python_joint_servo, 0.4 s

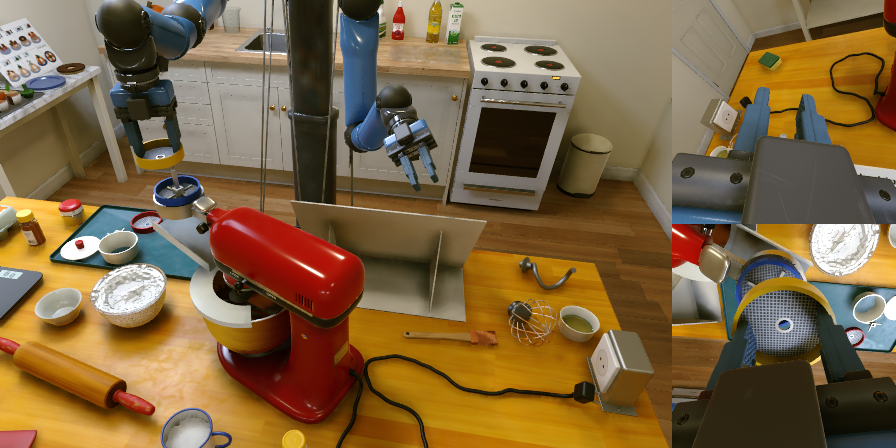R joints -20 81 31 2 -112 -4, 709 22 428, -1 2 -100, 42 -91 -2, 57. L joints 32 6 130 0 -66 -35, 533 494 360, 80 49 -34, 26 -80 -54, 27. Torso joints 838. Base. Camera 1335 586 837, -76 -26 -60, -33 94 1
right.servo_j([-0.352, 1.406, 0.541, 0.027, -1.947, -0.066])
right.gripper.move(0.057)
left.servo_j([0.550, 0.103, 2.269, -0.001, -1.152, -0.607])
left.gripper.move(0.027)
torso.move(0.838)
base.move(0.000, 0.000, 0.000)

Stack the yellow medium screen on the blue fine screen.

right.servo_j([-0.388, 1.385, 0.556, 0.002, -1.942, 0.000])
right.gripper.move(0.060)
left.servo_j([0.551, 0.104, 2.271, 0.001, -1.154, -0.608])
